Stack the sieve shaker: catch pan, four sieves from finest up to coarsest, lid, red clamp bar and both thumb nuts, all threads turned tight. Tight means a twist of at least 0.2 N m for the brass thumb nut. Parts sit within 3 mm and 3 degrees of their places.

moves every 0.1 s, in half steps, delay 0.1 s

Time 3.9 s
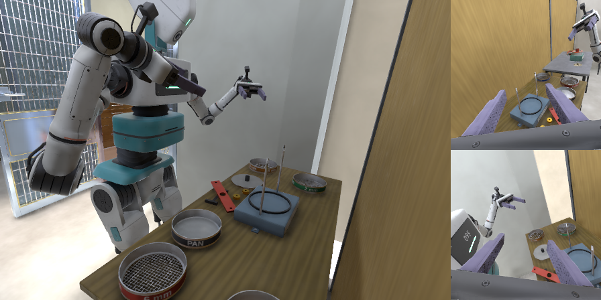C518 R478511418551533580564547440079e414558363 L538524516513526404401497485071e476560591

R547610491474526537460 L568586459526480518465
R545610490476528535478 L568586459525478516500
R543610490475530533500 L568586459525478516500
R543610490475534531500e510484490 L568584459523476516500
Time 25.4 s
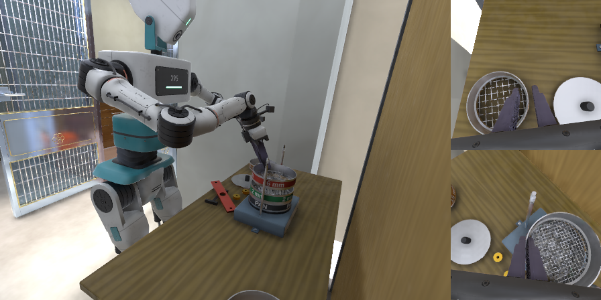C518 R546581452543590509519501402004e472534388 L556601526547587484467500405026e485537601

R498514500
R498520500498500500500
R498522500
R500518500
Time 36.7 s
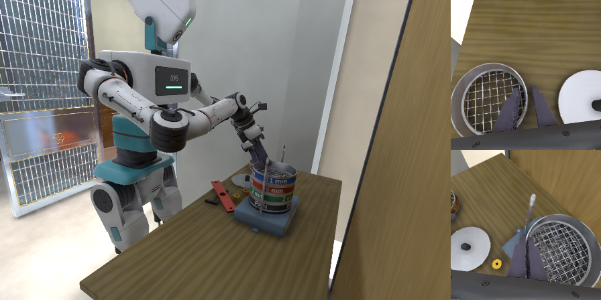C518 R546578453555583511519500402008e468536384 L556614527547587484467500406026e483544599

hold
hold
L500500500
R500496500 L500496500
R500488500 L500486500
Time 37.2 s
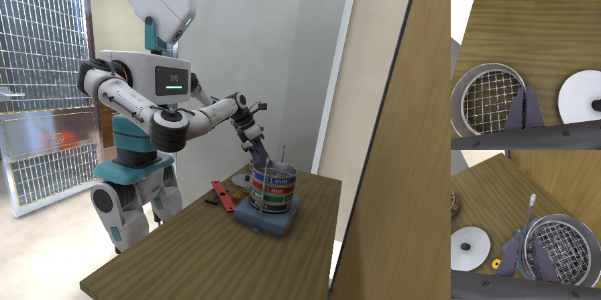C518 R546578453555583511519500402026e468536384 L556614526547587484467500405004e483544599

R498474498 L499468494500502498500
R497454496500502502500 L493446481500508498500
R492444487500506502500 L485432464500514500500
R478452469500510502500 L476428443502520500500
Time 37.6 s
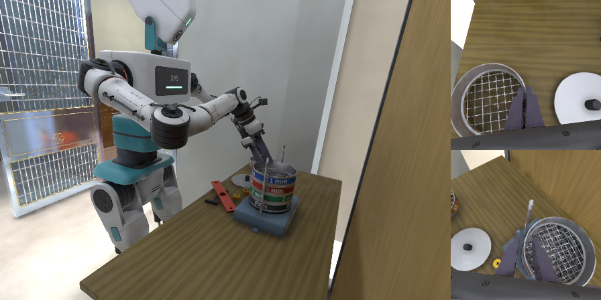C518 R546572452555583511519500402026e469533383 L555608525547586482465500406004e484541600

R464472446499514504500 L468432426502522500500
R452488423499518504500 L465436417500522500500
R445502410501522504500 L464438415500522500500
R446510404501522506500 L462440415500522500500
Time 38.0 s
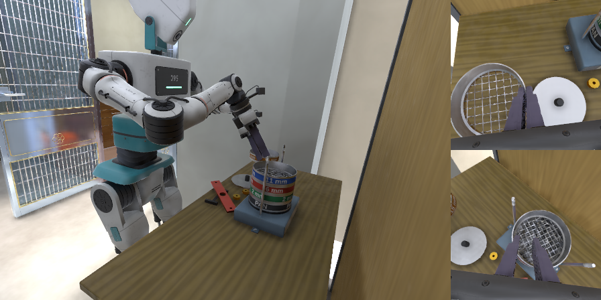C518 R539565441554584505509500400026e465530376 L549593510543587476451500413004e490544595

R452514401499522506500 L460444416500522500500
R460516400499522504500 L458446416500522500500
R465516397499522504500 L456448414498522500500
R471516394498522502500 L456450414500520500500
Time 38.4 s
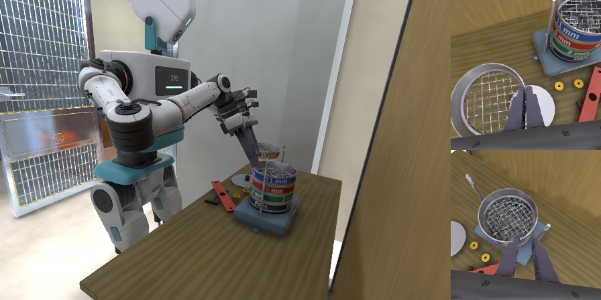C518 R528568420551586496492501400026e452531364 L540580491539587469437500422004e501553580

R477518396498520502500 L454452413500520500500e562492414
R485516405500518502500 L452454411500522498500e566462425
R488512423500516502500 L453460411500522500500e566444429
R492508446498510500500 L455464409498522500500e558440427
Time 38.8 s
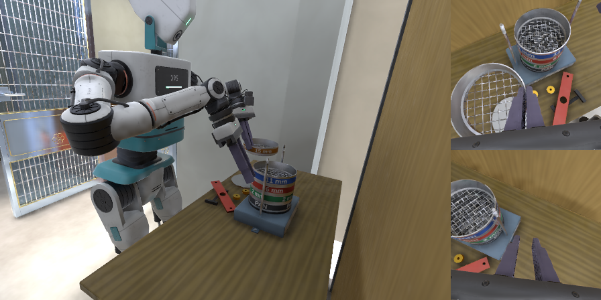C518 R523571398549587489477500403026e437530355 L530570472534587463426501433004e515551561

R497504470498506500500 L461470405498522500500e542458417
R498502488 L470480400498522500500e524480408
L481488396500522500500
R500500500 L502496396500522498500
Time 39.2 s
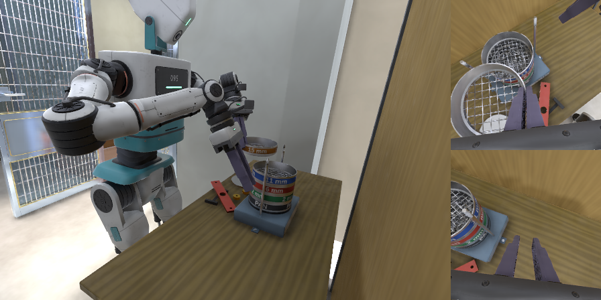C518 R522572390548587485472500404026e433530353 L521564451527587458416500446004e524542542

L523502404498520498500
L543508425498518500500
L550508448498514498500
L541506470498510498500
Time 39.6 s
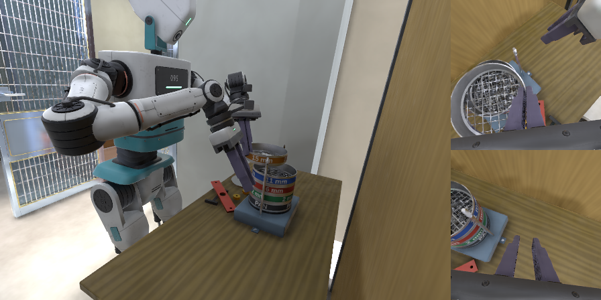C518 R522572390548587485471499404026e433530353 L525564431519587455408500460004e525539527

L528502485
hold
L504498499500500498500
hold
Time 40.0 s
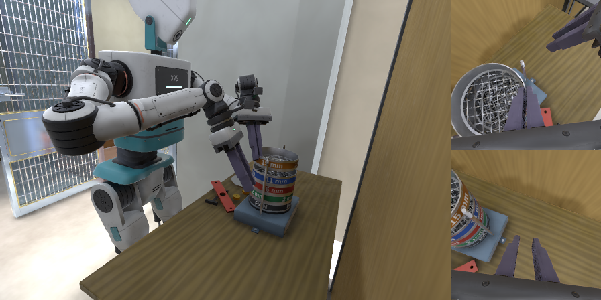C518 R522572390548587485472499404026e433530353 L531565426517587453407500464004e525538526

hold
L500508502
L500514500
L500520500
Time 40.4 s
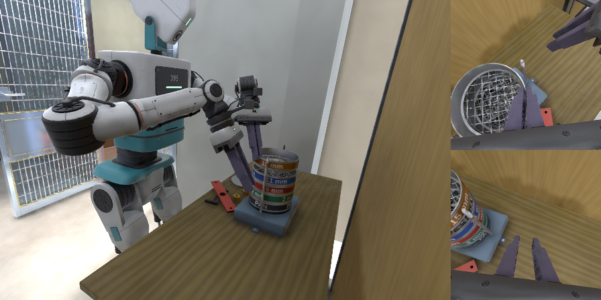C518 R522572390548587485472499404026e433530353 L531566427518587453407500464004e525539526

L500522500
L500518500
L500512500502500498500
L500506500
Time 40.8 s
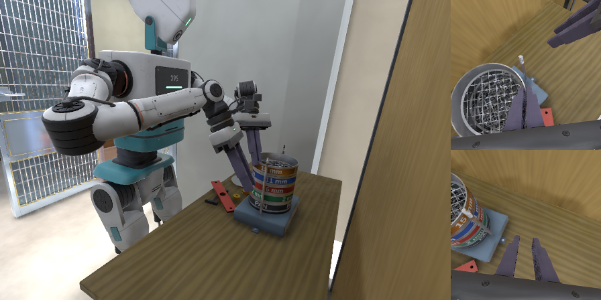C518 R522572390548587485472499404026e433530353 L531570426518587453407500464004e525541527

L500504500
hold
hold
L500500500
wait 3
L500500500500500500538
hold
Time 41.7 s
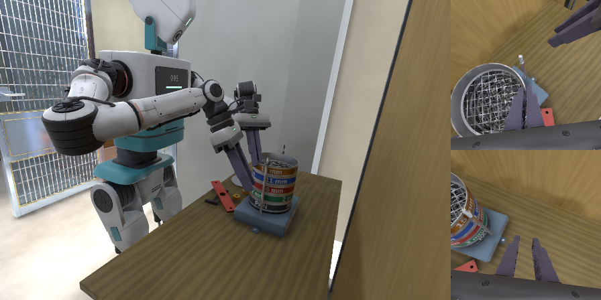C518 R522572390548587485472499404026e433530353 L531571426518587454407501464004e525541527

hold
hold
hold
hold
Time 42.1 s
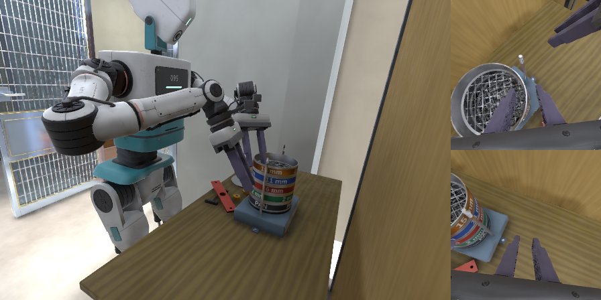C518 R522572390548587485472499404026e433530353 L531571426518587454407501464042e525541527

L500496500
L500488500
L500476500
L500456502
L498446513500498500500
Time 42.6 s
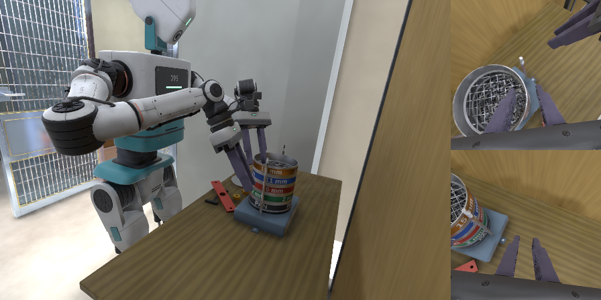C518 R522572390548587485472499404026e433530353 L531568426518587454407501464042e525539526

L498456533500494502500
L496476558502492502500
L494496580502490502500
L495516594502490502500
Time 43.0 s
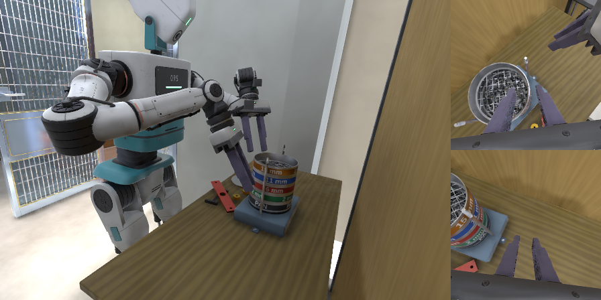C518 R522572390548587485472500404026e433530353 L531559433520587455408500461042e527535530

L497534598502490502500
L501548593503488504500
L504556589505488503500
L505562584504488501500
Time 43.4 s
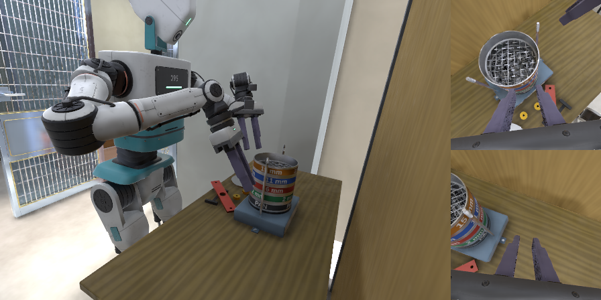C518 R522572390548587485472500404026e433530353 L530565454522588457412500453042e524540549

L509566582502488502500
L510568579502488502500
L510570577502488502500
L510572576502488502500
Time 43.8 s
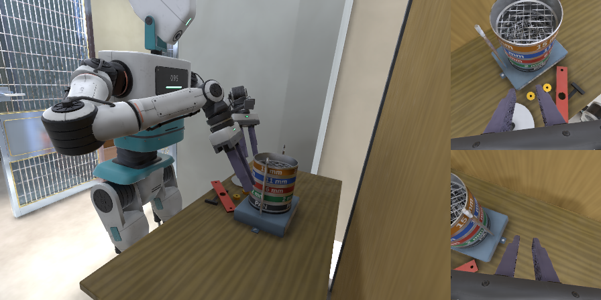C518 R522572390548587486472500404026e433530353 L532579472525589461416500445042e515543570

L511574573502488502500
L511570571502490502500
L509562563502490500500
L509550551502492500500
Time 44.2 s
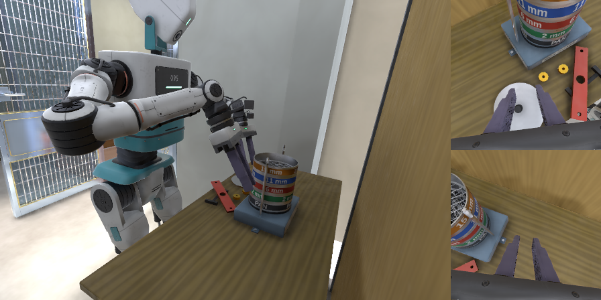C518 R522572390548587485472500404026e433530353 L534595488527589464421499438042e504540586

L506534533502494500500
L502520520
L499508508
L500502502
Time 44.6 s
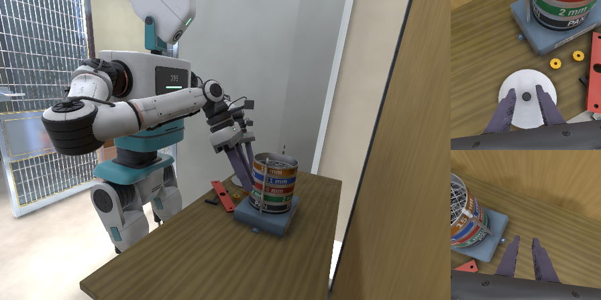C518 R522572390548587485472499404026e433530353 L535603496529590467424500435042e499538592

hold
hold
L500510500
L500522500500498502500
L500538500
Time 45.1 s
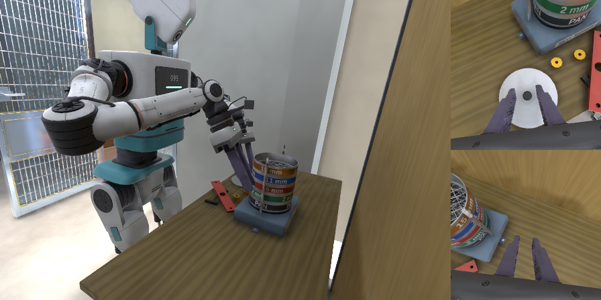C518 R522572390548587485472499404026e433530353 L535604497529590467424500435042e499538592

L500548500
L500542500
L500526500
L500514500
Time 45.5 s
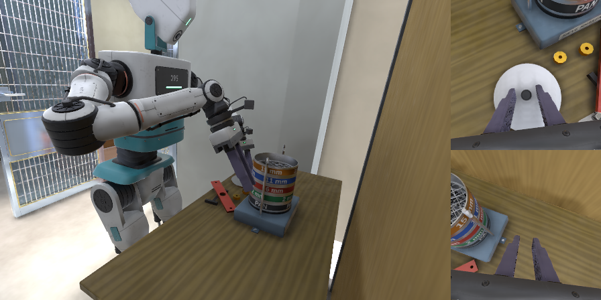C518 R522572390548587485472499404026e433530353 L535613497528590467425500434042e498541591

hold
hold
hold
L500498500500500500460
L500500500500500500460
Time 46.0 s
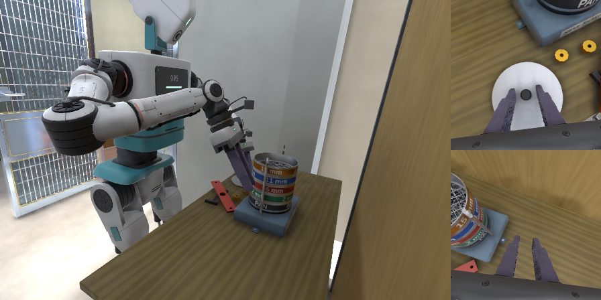C518 R522572390548587485472499404026e433530353 L535615497529590467425500434042e497542591

L500500500500500500460
L500500500500500500473
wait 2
L500494500
L500482500
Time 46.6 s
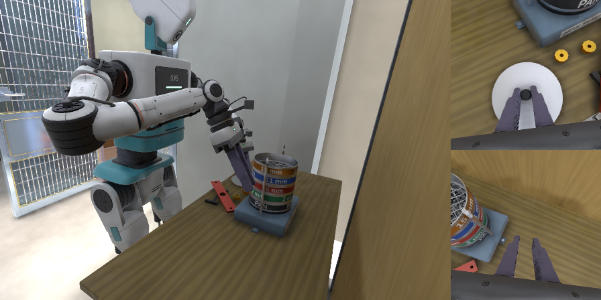C518 R522572390548587485472499404026e433530353 L535615497529590467425500434021e497542591

L499460496
L496436491500502500500
L493416483
L491402475500502500500
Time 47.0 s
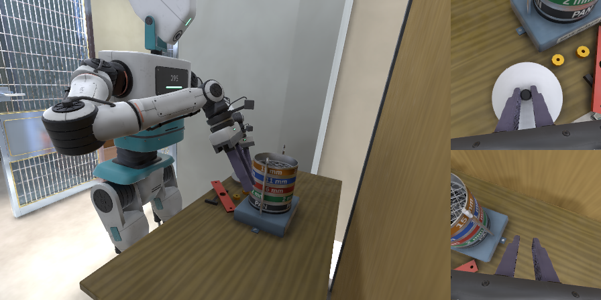C518 R522572390548587485472499404026e433530353 L535607496528590467424500435021e499540591

L488398466500504500500
L487400460500504500500
L488402455500504500500e552498448
L489404451e558492437
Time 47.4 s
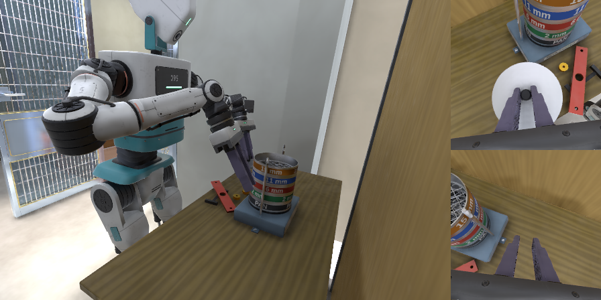C518 R522572390548587485472499404026e433530353 L533585489528590467423500436021e506539585

L490408445498502500500
L492414434498504500500
L498426423500504498500
L504440412500504498500e553462397
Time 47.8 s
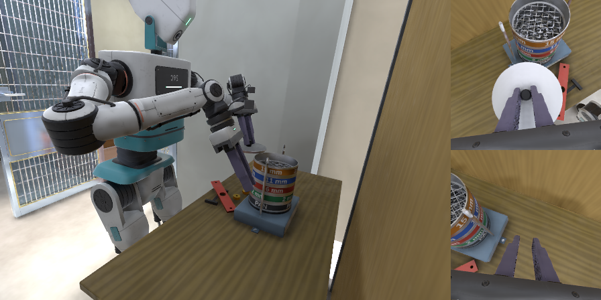C518 R522572390548587485472499404026e433530353 L530565477526590465421499438021e519537568

L513458404e542456403
L523474400498502500500
L533490399498504500500
L543502401498504498500
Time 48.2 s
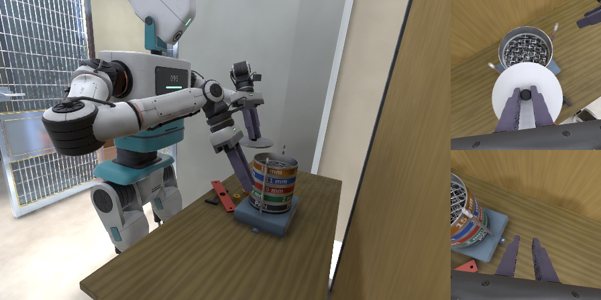C518 R522572390548587485472499404026e433530353 L533555457526590466420500440021e528529545

L552510414
L558512429498502498500
L552510448
L537508469498502498500
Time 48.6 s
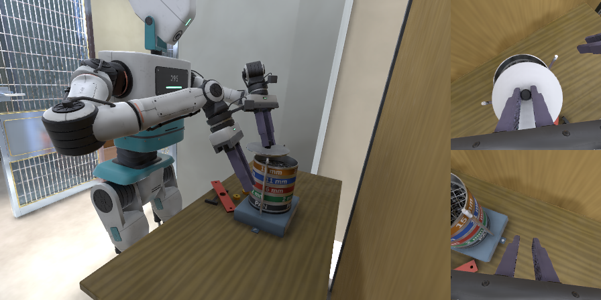C518 R522572390548587485472499404026e433530353 L543556438525590465419500442021e529527529

L524504486
hold
hold
hold
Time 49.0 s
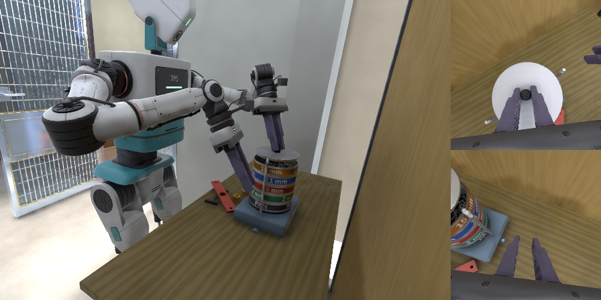C518 R522572390548587485472499404026e433530353 L549557433525590464418500443021e529527526

L500508500
L500516500
L500520500
L500520500
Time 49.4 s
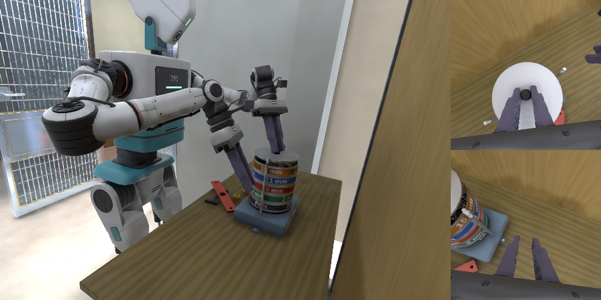C518 R522572390548587485472499404026e433530353 L549559433525590464418500443021e529528526

L500518502
L500514502
L500508500
hold
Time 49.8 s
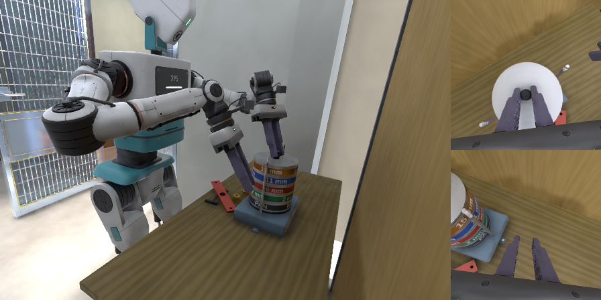C518 R522572390548587485472499404026e433530353 L549563433525590464418500443021e528530527

hold
L500500500
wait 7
R500500500500500500528 L500500500500500500521
hold
hold
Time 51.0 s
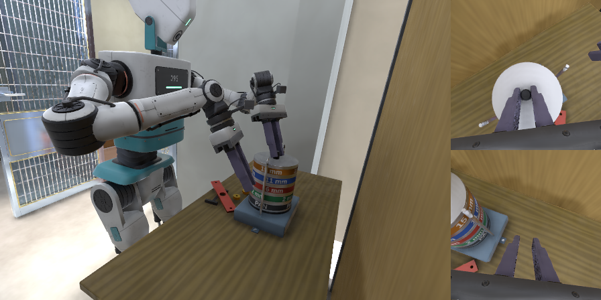C518 R522572390548587485472499404026e433530353 L549563433525590464418500443021e528530527

hold
hold
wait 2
R499504506498496502500 L500494500
R497508515495490505500 L500486500
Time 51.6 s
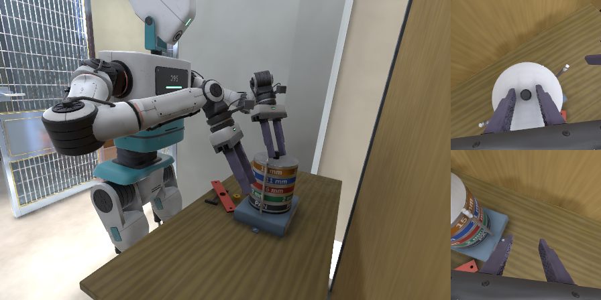C518 R522572390548587485472499404054e433530353 L549563433525590464418500443042e528530527

R493514530490476510500 L502468502500498500500
R488522547484462515500 L503450506500496500500
R483534566479446520500 L510448521500490500500
R480542583476434525500 L520460541500484500500
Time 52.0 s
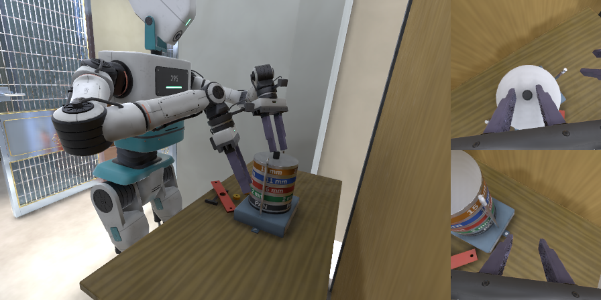C518 R520576396544589487489491401054e437530355 L549556434526590464419500441042e529526526

R478546593475424529500 L532478565500480500500
R479548595477420529500 L540494584500476500500
R479548595481418528500 L545504593500472498500
R477548596485418527500 L546510595500472498500
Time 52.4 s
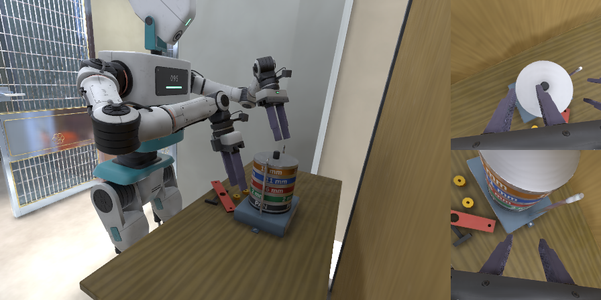C518 R516586415531595490545476414054e450531363 L555551447531590468429500430042e530524535

R477546596486416525500 L548518595500472498500
R477546596490416524500 L550522595500472498500
R477546596494416523500 L549524593499474496500
R476546594496416523500 L547528591499474496500
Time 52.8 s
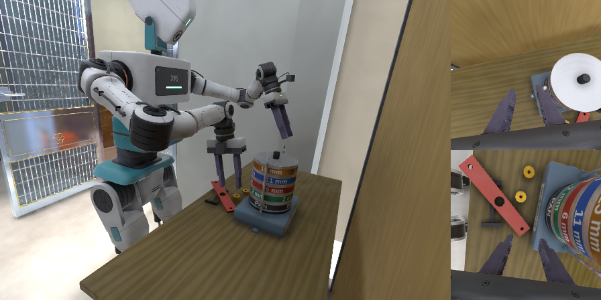C518 R511596436516599495591483461054e463533375 L566554468539589475445500416042e528526552

R479540585499424518500 L543528584497474496500
R483534572503436516500 L542524574497478496500
R487524551502452512500 L532518555497484496500
R492514532501470506500 L519512535500488498500
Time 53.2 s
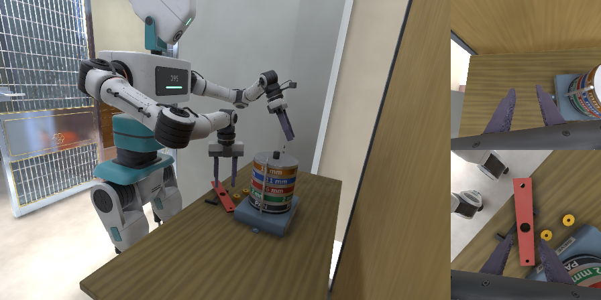C518 R506605455503600499598497517054e471535388 L576560486545587481462500408042e523528565

R495508517502486502500 L509506519
R499504506502494502500
hold
hold
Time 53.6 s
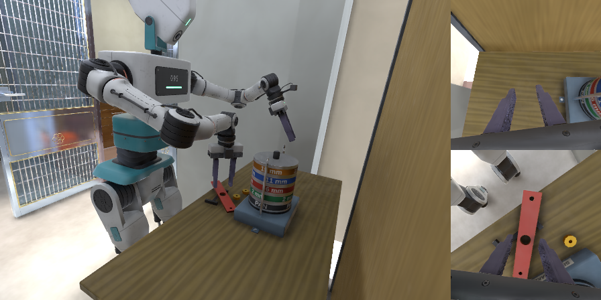C518 R505607460500600500595500532054e473536392 L579562491547587483467500406042e521529568

hold
R500506498504502497500
R500518500508502497500
R498532500511500496500
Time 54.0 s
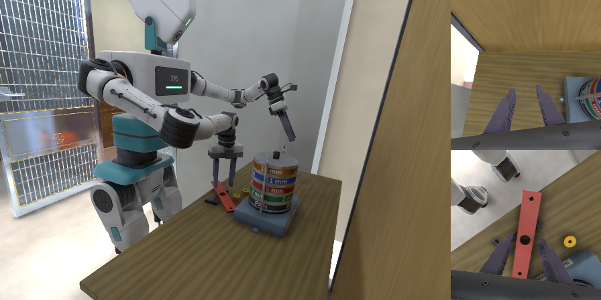C518 R505608460500600501595499532054e473536391 L579562491547587483466500406042e521529568

R498540500511500496500
R500534500
R500522500
R502510502
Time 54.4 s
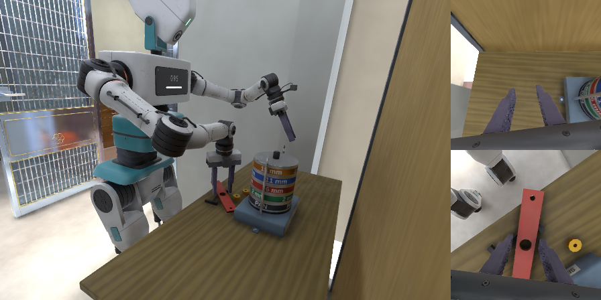C518 R505615460503600508595495531054e469540388 L578562491547587483466500406042e521529568

hold
hold
R498500500
hold
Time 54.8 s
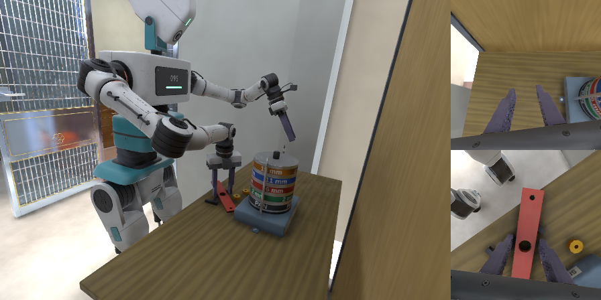C518 R505616460503600508595495531054e469541388 L579562491547587483466500406042e521529568

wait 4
R500500498500500500460
R500500498500500500460
R500500500500500500460
hold
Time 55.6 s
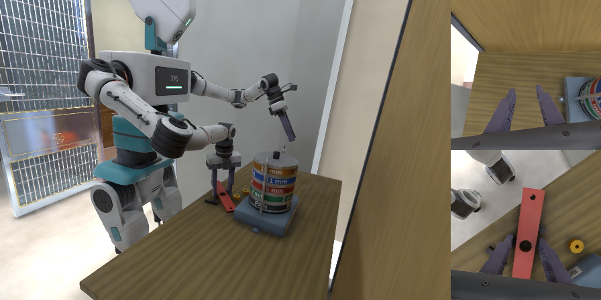C518 R505616460503600508595495531054e469541388 L578562491547587483466500406042e521529568

R500500500500500500460
R500500500500500500490
R500494500500500500490
R500484500500500500490
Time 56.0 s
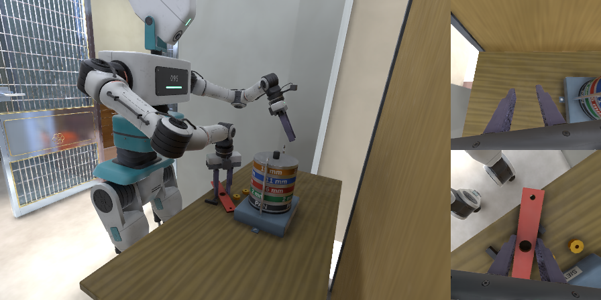C518 R505616460503600508595495531040e469541388 L578562491547587483466500406042e521529568

R500464500500504500500
R504440497500512500500
R509418494498520500500
R514406489496524501500
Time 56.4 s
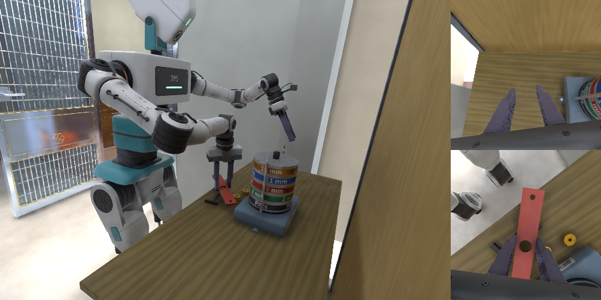C518 R505607459503600507597495525040e470538387 L579562491547587483466500406042e521529568

R520400486498526500500
R525400481498528502500
R529404479496528503500
R535406478496528503500
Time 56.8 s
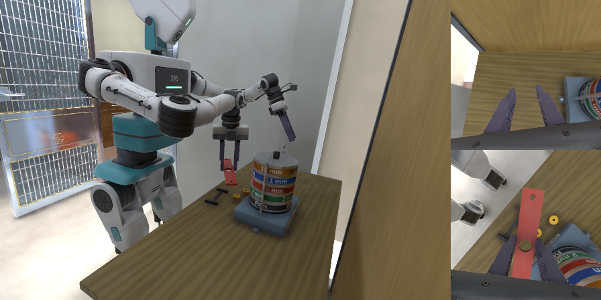C518 R510585456503600505600496505040e473527386 L579562491547587483466500406042e521529568

R540408474498528500500
R546412471498528500500e509440504
R556420470498528502500e510430510
R567430466498528502500
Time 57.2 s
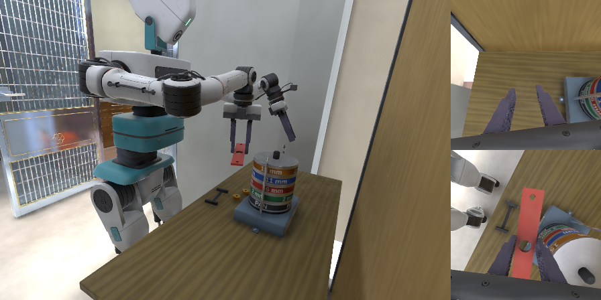C518 R519565450503600503599498483040e475515387 L579562491547587483466500406042e521529568

R576446462498528500500
R586464460498528500500 L500502500
R586480460498526500500
R579496463498524500500
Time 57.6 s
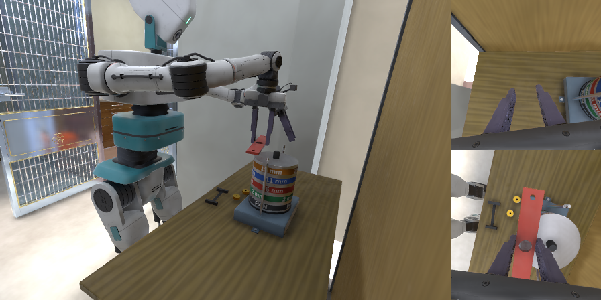C518 R536555442500600502593500463040e478505393 L579562491547587483467500406042e521528568

R562504471498518498500
R541506480498512498500
R523504490498506498500
hold
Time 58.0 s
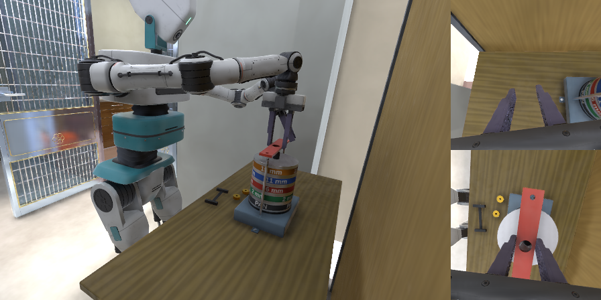C518 R548556436500600501587500452040e481502403 L579562491547587483466500406042e521528568

hold
R500498500
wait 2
R500502500
R500506500498502500500
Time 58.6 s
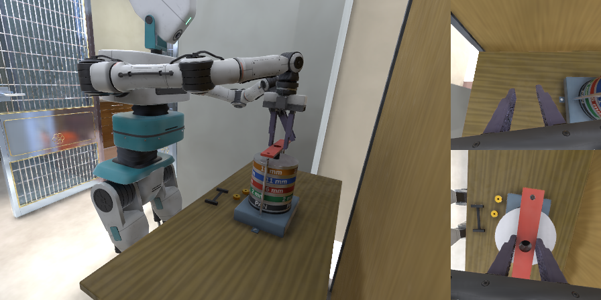C518 R548556436500600500587500451040e482502404 L579562491547587483466500406042e521528568

R500508500
R500510500
R500510500
R500510498
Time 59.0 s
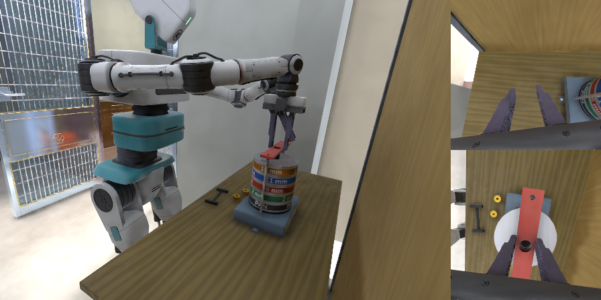C518 R549557436500600499587499451040e482503404 L579562491547587483466500406042e521528568

R500510500
R500510500
R500510500
R500510500
